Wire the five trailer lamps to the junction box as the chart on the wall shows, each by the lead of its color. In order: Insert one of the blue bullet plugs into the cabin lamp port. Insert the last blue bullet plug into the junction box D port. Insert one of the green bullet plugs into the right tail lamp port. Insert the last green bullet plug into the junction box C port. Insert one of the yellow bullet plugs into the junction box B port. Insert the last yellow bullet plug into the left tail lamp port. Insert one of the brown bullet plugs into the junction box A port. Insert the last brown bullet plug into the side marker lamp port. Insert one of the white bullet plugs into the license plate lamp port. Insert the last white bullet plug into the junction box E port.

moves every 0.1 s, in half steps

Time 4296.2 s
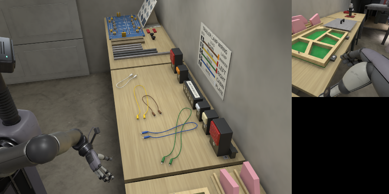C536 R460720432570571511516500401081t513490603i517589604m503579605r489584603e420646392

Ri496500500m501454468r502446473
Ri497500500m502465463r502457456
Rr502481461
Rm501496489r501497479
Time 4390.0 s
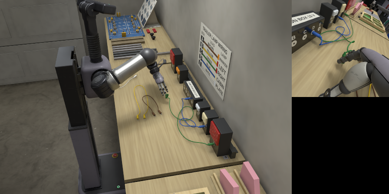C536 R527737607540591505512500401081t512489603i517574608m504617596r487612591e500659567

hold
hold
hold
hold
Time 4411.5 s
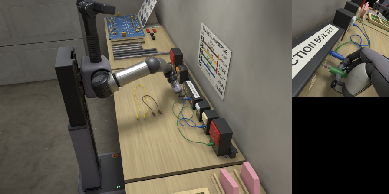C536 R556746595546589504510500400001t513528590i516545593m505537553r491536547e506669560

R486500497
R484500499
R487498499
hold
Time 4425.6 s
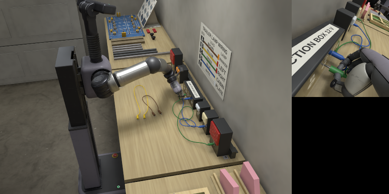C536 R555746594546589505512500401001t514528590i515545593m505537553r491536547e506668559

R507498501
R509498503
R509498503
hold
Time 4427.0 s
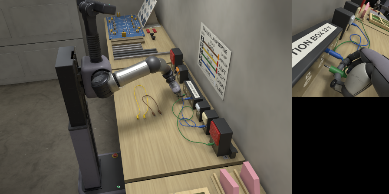C536 R554746594546588506512500401001t514528590i515545593m505537553r491536547e506667558

hold
R501500499500502503500
R506504497
R508504497500502503500
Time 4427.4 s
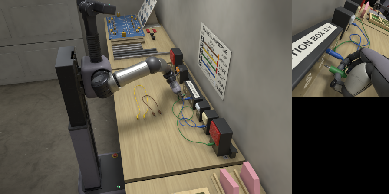C536 R554746594545589505511500401001t514528590i515545593m505537553r491536547e507668558

R510502498
R510500501
R509498503
R506498503
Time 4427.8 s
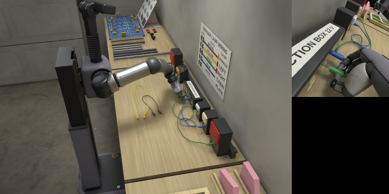C536 R556747594545589505511500401001t514528590i515545593m505537553r491536547e507669559

R507498501
hold
hold
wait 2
R494500500
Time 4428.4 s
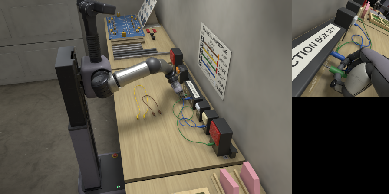C536 R556747594545589505511500401001t513528590i515545593m505537553r491536547e507669559

R487500499
R482500496
R482498496
hold
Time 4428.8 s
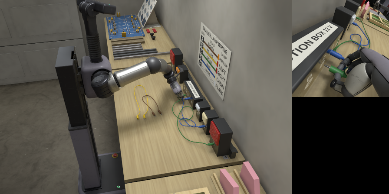C536 R554747594545589505511500401001t514528590i515545593m505537553r491536547e507668558

hold
hold
hold
R493500499500502497500
R487500499500502494500
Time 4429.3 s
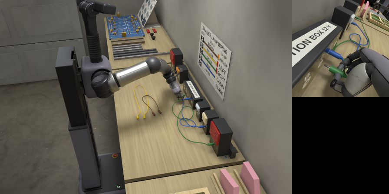C536 R554747593545589505510500401001t514528590i515545593m505537553r491536547e507668558

R479500499500500492500
R474500498500500492500
R479498496
R489498497
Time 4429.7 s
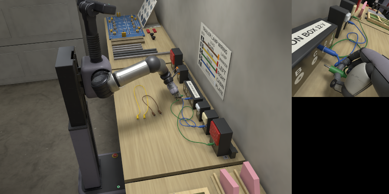C536 R550747593549587505510500401001t514528590i515545593m505537553r491536547e506667558

hold
hold
R507498504500498503500
R516496507500496506500
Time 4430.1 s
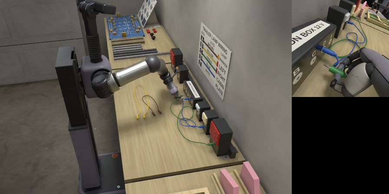C536 R550747593549587505510500401001t514528590i515545593m505537553r491536547e506667558

R521496507502496507500
R523496505500498506500
R520498502
R516498504
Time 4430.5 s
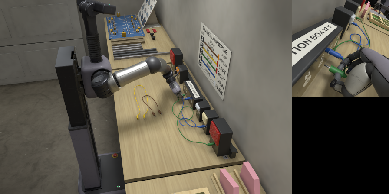C536 R554747594546589506512500401001t514528590i515545593m505537553r491536547e507668558

R511498503
R509498503
R507498501
R506498503
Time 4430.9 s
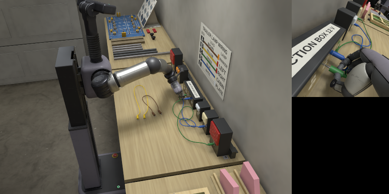C536 R556747594546589506512500401001t514528590i515545593m505537553r491536547e507669559

R504498501
hold
hold
hold
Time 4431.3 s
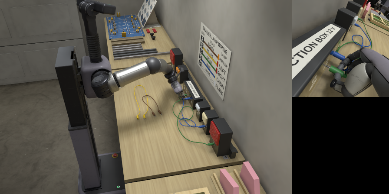C536 R556747594546589506512500401001t514528590i515545593m505537553r491536547e507669559

R494498500
R487498499
R482498499
R482498499
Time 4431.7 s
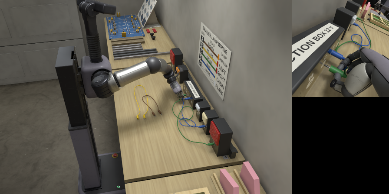C536 R555746594546589506512500401001t514528590i515545593m505537553r491536547e507668558

R487498499
hold
hold
hold
R503496500499498501500
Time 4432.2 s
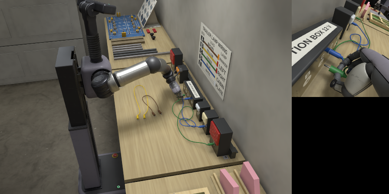C536 R554746594546589506512500401001t514528590i515545593m505537553r491536547e507668558

R506494500
R510494501
R510496504
R509498503
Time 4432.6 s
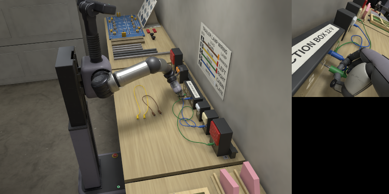C536 R555746594545589506513500401001t514528590i515545593m505537553r491536547e507668558

R506500503
R507498501
R509500503
hold
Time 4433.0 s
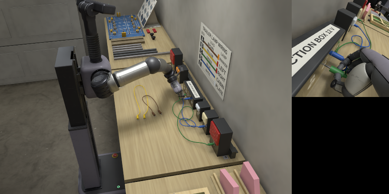C536 R556746594545589505513500401001t513528590i515546593m505537553r491536547e506669559

hold
hold
hold
R500498500
R493498499
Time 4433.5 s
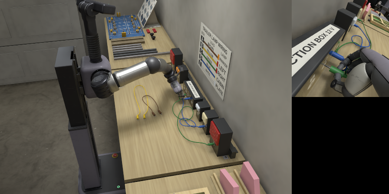C536 R556746594545589506513500401001t513528590i515546593m505537553r491536547e506669559

R487500499
R484500499
R487498499
hold
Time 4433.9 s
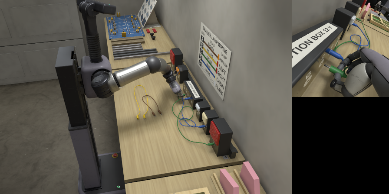C536 R554746594545589506513500401001t514528590i515545593m505537553r491536547e506667558

hold
hold
R501502499
R506504497
R510504498501500499500
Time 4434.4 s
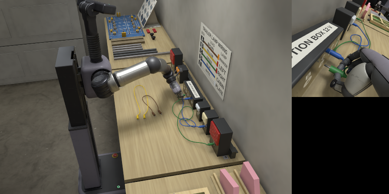C536 R554746594545589506513500401001t514528590i515545593m505537553r491536547e507668558

R511502500
R510500501
R507498501
R506498503
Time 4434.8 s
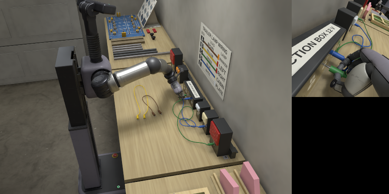C536 R556747594546589506513500401001t514528590i515545593m505537553r491536547e507669558

R506500500
hold
R503498500
hold
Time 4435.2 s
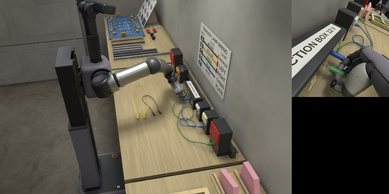C536 R556747594546589506513500401001t514528590i515545593m505537553r491536547e507669558

hold
R496500499
R489500497
R483500497
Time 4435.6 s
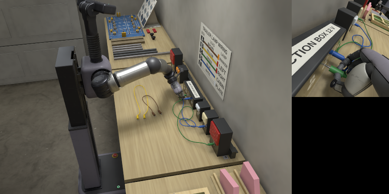C536 R556747594546589506513500401001t514528590i515545593m505537553r491536547e507669558

R482498496
hold
hold
hold
hold
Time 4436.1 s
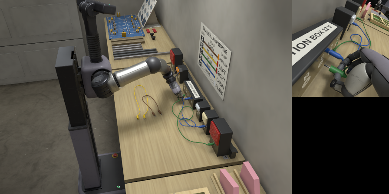C536 R554747593546589506513500401001t514528590i515545593m505537553r491536547e507668557

R493498502499502499500
R486500500500502497500
R477500500500502494500
R474498498501500493500
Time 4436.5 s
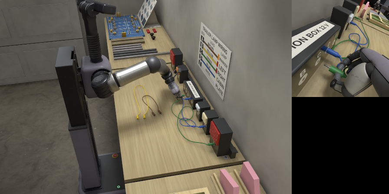C536 R552747593547588506512500401001t514528590i515545593m505537553r491536547e506667558

R480498498
hold
hold
hold
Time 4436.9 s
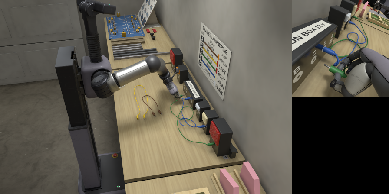C536 R550747593549587506512500401001t514528590i515545593m505537553r491536547e506666558

R509498503499500501500
R517498503499498504500
R524498504
R523498502500498503500
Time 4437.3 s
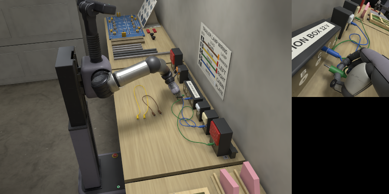C536 R553747593547588506513500401001t514528590i515545593m505537553r491536547e506667558

R518498504
R514498503
R510498504
R509498503
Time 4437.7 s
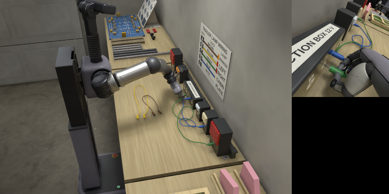C536 R556747594547588506513500401001t514528590i515545593m505537553r491536547e507668558

R506498503
R507498501
hold
hold
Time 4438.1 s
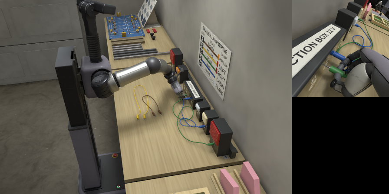C536 R556747594547588506513500401001t514528590i515545593m505537553r491536547e507669559

hold
hold
hold
R506498503
R511498503
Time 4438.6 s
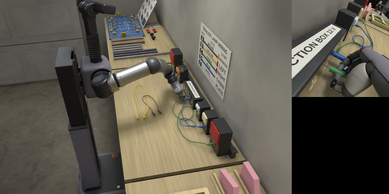C536 R557747594547588506513500401001t514528590i515546593m505537553r491536547e507669559

R517498505
R521498507
R520500508
R523500508
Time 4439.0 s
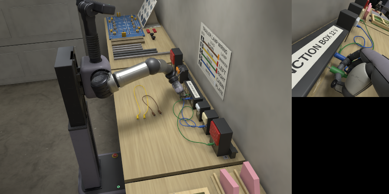C536 R558746595547588506513500401001t513528590i515546593m505537553r491536547e507670559

R524500509
R524500509500498500500
hold
hold
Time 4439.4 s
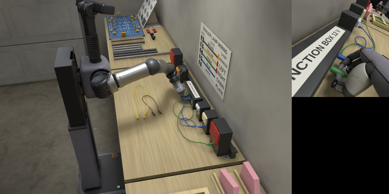C536 R559747595546588506513500401001t512529590i515546593m505537553r491536547e506671560

R510500504
R503498500
R497498500
R493498499
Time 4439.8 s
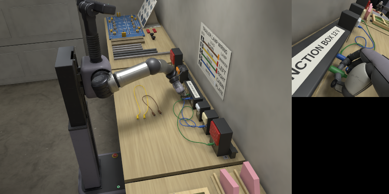C536 R559747595547588506513500401001t513528590i515546593m505537553r491536547e507670559

R493498499
R496498499
R500498500
R504498501
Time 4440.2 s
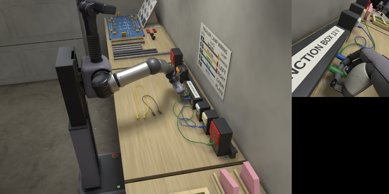C536 R559747595546588506514500401001t514528590i515546593m505537553r491536547e507670559

hold
hold
R504498501
hold
hold
R500500500
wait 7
Rt503525484i506476479
Rt501513493i503486491
Rt500499500i500499500
Rt501498500i500501500
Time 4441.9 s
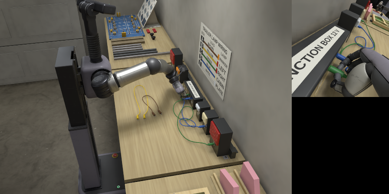C536 R559747595547588506513500401002t513527590i515546593m505537553r491536547e507670559

R499500501t501497500i500503500
Rt501497499i500503499
Rt500493500i499510499m500499503r500499502
Ri499510499m500500505r500498505
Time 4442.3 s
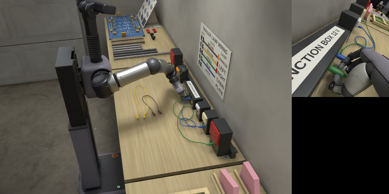C536 R559747595547588506514500401009t514523590i515551593m505537554r491536547e507670559

Rt500499500i499506499m500499506r500498505
Ri499504500m500500505r500499505
Ri499503500m500500504r500499504
R496494496t500501500i499504500
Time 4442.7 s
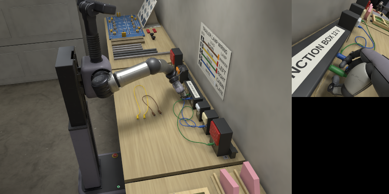C536 R559747595547588506514500401012t514521590i515555591m505536560r491534554e507670559

R490484496501500499500m500500502
R472468492501506496500r500500501
R447452485501514493500i499502501
R425456477500532494500i500499500
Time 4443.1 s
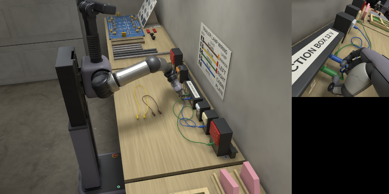C536 R555742594548587505511500401013t514522590i514559591m505536562r491534555e506665558

R409470468500552494500i500498500
R403490462500566497500
R403498459499574499500
R403502459499576499500
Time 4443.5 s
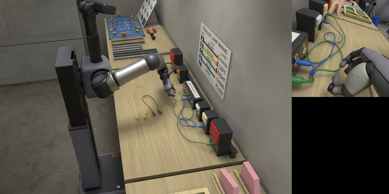C536 R539739587550586488476501403013t514522590i514557591m505536562r491534555e506662556

R403504459499578499500
R403504459499578499500e500492494
R404504458497578500500e500486489
R404504458497578500500
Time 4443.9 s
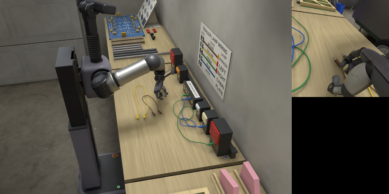C536 R522739579540585467435501424013t514522590i514557591m505536562r491534555e506661555

R404504458497578500500
R404504458497578500500
R404504458497578500500e516504432
R410510461497576500500
